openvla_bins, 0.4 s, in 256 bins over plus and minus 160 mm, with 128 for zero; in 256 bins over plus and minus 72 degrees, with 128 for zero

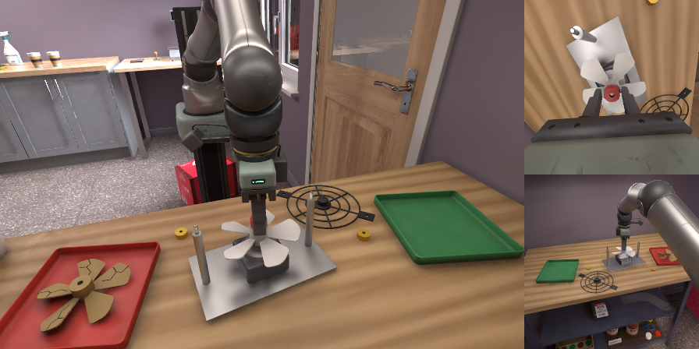R -6 73 466, 3 87 50, -8 -50 86, 36. Base. Camera 1258, -3 -86 -50

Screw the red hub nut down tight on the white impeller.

128 128 128 125 49 82 83 128 128 128
